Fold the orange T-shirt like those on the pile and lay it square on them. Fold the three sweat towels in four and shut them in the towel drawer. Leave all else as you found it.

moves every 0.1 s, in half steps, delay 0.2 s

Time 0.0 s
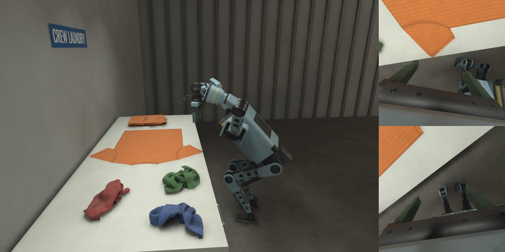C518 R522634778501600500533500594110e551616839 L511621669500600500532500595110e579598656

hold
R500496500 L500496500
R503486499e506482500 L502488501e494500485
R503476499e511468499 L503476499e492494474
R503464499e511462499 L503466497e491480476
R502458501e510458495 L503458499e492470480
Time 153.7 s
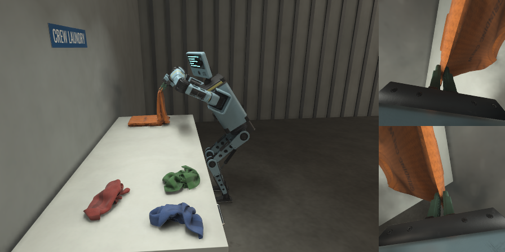C518 R426596870430571496429430496008e486584941 L429596820430571495571570504008e483575750

R465530497500500494500 L467530497501500492500
R465528499501500492500 L466532499501500492500
R466530499501500490500 L466532499501500492500
R467532497501500492500 L467532497501500492500
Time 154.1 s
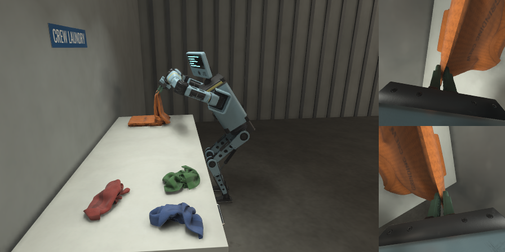C518 R418603870434575496425434496008e483587938 L422603820435576496575566505008e481580751

R467532497501500492500 L467530497501500492500
R467530497501500492500 L467530497501500492500
R469530498501500492500 L467530497501502492500
R468532500501500492500 L467532497501502492500
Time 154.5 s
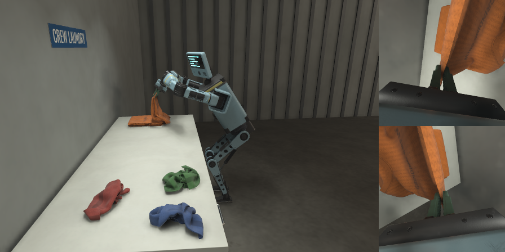C518 R411610869440580496420440495008e480590934 L414610819440580496580560505008e478584753

R467530497501500492500 L469532498501500492500
R469530498501500492500 L469530498501498492500
R475524498500500494500e491504482 L475524498500500494500
R483516501499500496500e494502487 L484518499500500494500
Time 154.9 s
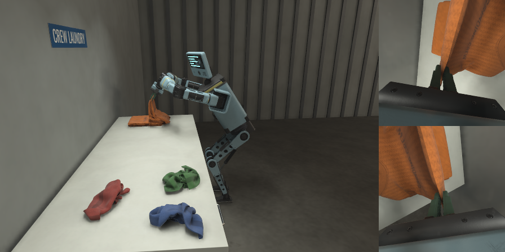C518 R404617869445584497417445495008e477593930 L407617819445583496583555505008e476588757

R494506500e498500495
hold
R500500500
R500502500
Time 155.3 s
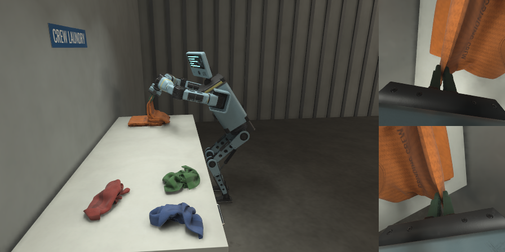C518 R402619869447585496416447495008e477593929 L405619819447585496585553505007e476589758

R500500500501500498500
L500500500
hold
hold
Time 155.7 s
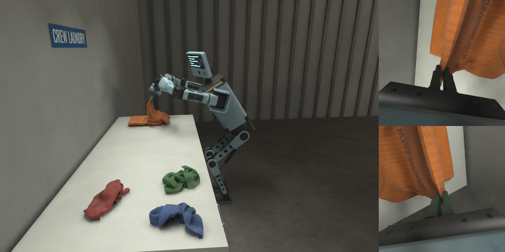C518 R402619868447585497415447495008e477593928 L405619819447585496585553505007e476589758

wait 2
R502500501 L502500501 B501500500
R504500499 L506500502 B502501500
R506500500 L506500500 B503501499
R508500501 L509500499 B505501499
R512500502 L513500500 B506502499
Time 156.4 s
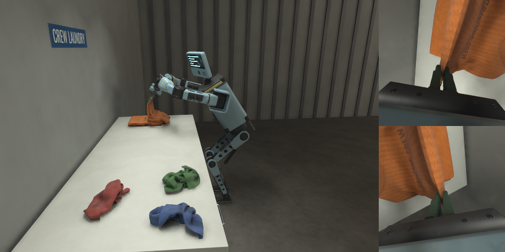C518 R402619868447585497415447495008e476593929 L405619819447585496585553505007e475589758

R514500503 L515500501 B507502499
R516500501 L517500499 B509502499
R519500500 L521500501e503494491 B510502499
R520502503500498500500 L520500503e506490489 B511503498
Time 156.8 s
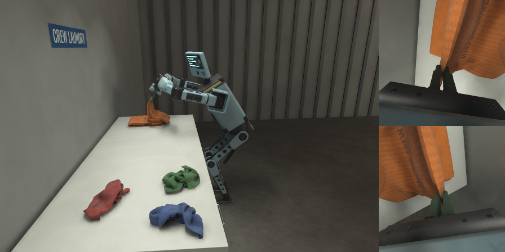C518 R402619868447585497415447495008e474593930 L405619818447585497585553505007e472589755

R523502501 L523500501500498500500 B511503498
R525500502 L527500501 B512503498
R527498503 L527500501 B513503498
R527500503501498498500 L527500503 B514504498
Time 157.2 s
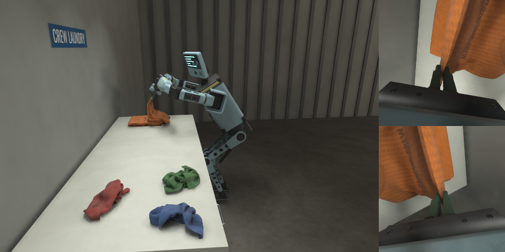C518 R402619868447585497416447495008e471594932 L405619818447585496584553505007e467588752

R527502503 L528500503501498498500 B515504497
R529500501 L531500502 B515504497
R529500501 L531500502 B515504498
R531500502e511492517 L534500501 B516504498
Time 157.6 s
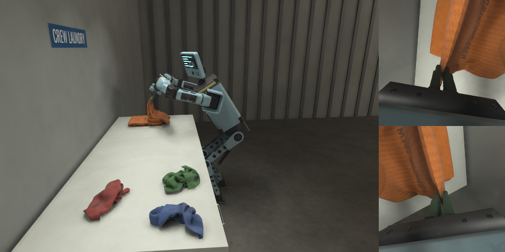C518 R402619868447585497415447495008e467594935 L405619818447585497585553505007e461588750

R531500502501498498500 L534500501 B516504497
R531500502 L533500503501498498500 B516504497
R531500502 L533500503 B516504498
R531500502 L533500503e504490495 B516504498
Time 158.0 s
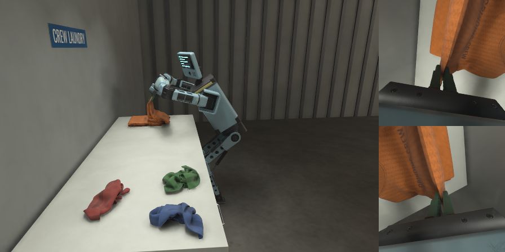C518 R402619868447585497415447494008e463593937 L405619818447585497585553505007e454587747

R531502502500498500500 L531500502 B515504497
R530502504 L531500502500498500500 B515504497
R528502503 L531500502 B515503498
R527500503 L529500501 B514503498
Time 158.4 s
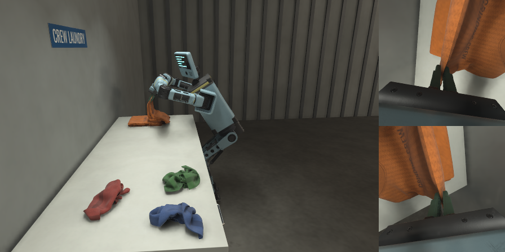C518 R402619868447585497416447494008e459593939 L405619818447585497585553505007e447586745

R525500502501498498500 L527500501 B513504498
R525498502 L527500501 B513504498
R523498500 L525500500498498499500 B512503498
R523500501 L523500501 B511502498
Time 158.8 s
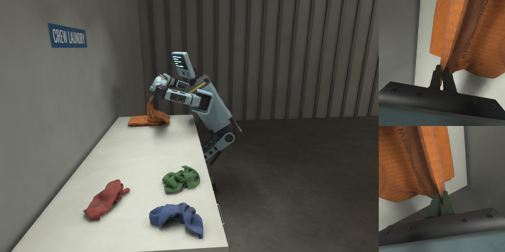C518 R402619868447585497415447494008e455593940 L405619818447585497585553505007e440585744

R520502505 L520500503 B510502498
R518500504 L518498502 B509502498
R515500501500498500500 L516500501 B508502499
R513500500 L515500501501498498500 B507502499
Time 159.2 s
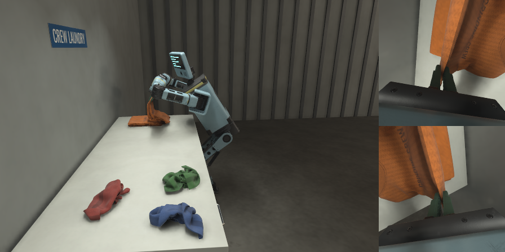C518 R402619868447585497415447495008e452593941 L405619818447585496585553505007e435584744

R510500501 L512500502 B505502499
R508500501 L508498501 B504501499
L506498500
R504500501 B501500500
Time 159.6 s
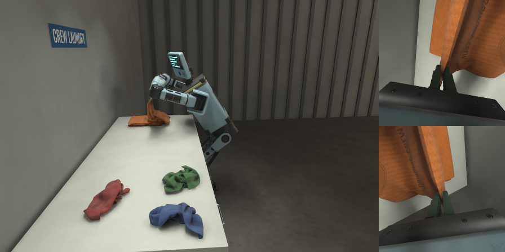C518 R402619868447585497415447494008e450593941 L405619818448585496585553505007e433584744

R502500501
hold
hold
hold
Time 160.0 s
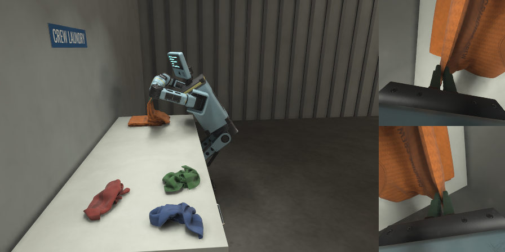C518 R402619868447585497415447494008e450593941 L405619818448585496585553505007e432584744

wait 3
R494506500501500498500 L492506499501500498500
R485514501500500494500 L484516499500500494500
R475524500501500492500 L475524500501500492500
R469528498501500490500 L470528500501500492500
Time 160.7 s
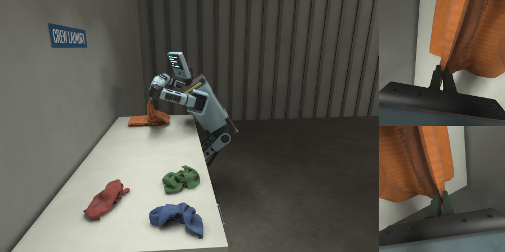C518 R401620868448585497415448494008e450594941 L404620818448586496585552506007e432585744

R468530500501502490500 L468530500501500490500
R468530500501502490500 L469530498501500490500
R469530498501500492500 L469530498501500490500
R469530498499500491500 L469530498501500490500
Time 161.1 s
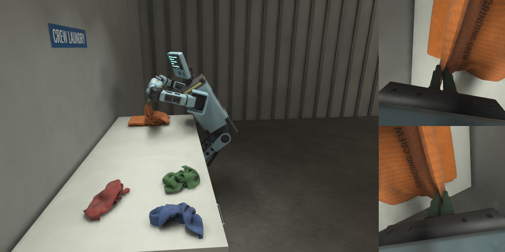C518 R394626868455589498411455494008e447597938 L398626818455589497589545506007e430590744

R469530498499500489500 L469530498501502490500
R469528498501500490500 L469530498501502492500
R469530498501500490500 L469530498501500492500
R469530498501500490500 L469530498501500490500
